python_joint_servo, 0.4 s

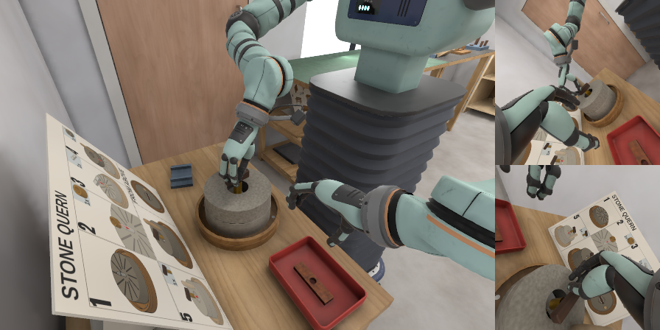R joints 63 14 -72 79 52 -81 82, 491 68 941, 1 -9 -100, 93 38 -2, 0, tips 13 34 103, 19 49 106, 3 45 105. L joints 28 55 -32 82 138 -74 -59, 455 248 967, 6 -34 -94, -16 92 -34, 64, tips 13 -1 105, 18 -77 106, 3 -78 106. Torso joints 371. Base. Camera 681 425 1262, -42 -70 -58, -86 51 1
right.servo_j([1.101, 0.246, -1.262, 1.377, 0.913, -1.406, 1.432])
right.gripper.move(0.000)
right.move_thumb(0.013, 0.034, 0.103)
right.move_index(0.019, 0.049, 0.106)
right.move_middle(0.003, 0.045, 0.105)
left.servo_j([0.497, 0.960, -0.565, 1.430, 2.402, -1.287, -1.022])
left.gripper.move(0.064)
left.move_thumb(0.013, -0.001, 0.105)
left.move_index(0.018, -0.077, 0.106)
left.move_middle(0.003, -0.078, 0.106)
torso.move(0.371)
base.move(0.000, 0.000, 0.000)

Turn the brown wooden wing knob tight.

right.servo_j([1.102, 0.368, -1.276, 1.487, 0.969, -1.227, 1.208])
right.gripper.move(0.035)
right.move_thumb(0.012, 0.015, 0.104)
right.move_index(0.018, 0.063, 0.106)
right.move_middle(0.003, 0.063, 0.105)
left.servo_j([0.497, 0.961, -0.565, 1.430, 2.402, -1.287, -1.021])
left.move_index(0.018, -0.078, 0.106)
left.move_middle(0.004, -0.077, 0.106)
